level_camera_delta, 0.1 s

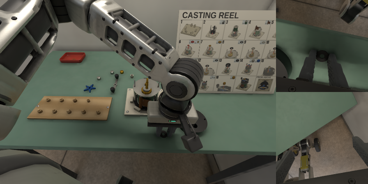R 465 129 121, 0 100 0, 93 0 -37, 110. L 80 342 164, 0 100 0, -100 0 4, 23. Base. Head 22 45. Camera 1204, 0 71 70, 100 0 0

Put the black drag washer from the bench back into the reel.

R500500500 L500486501500500500490 B500500500
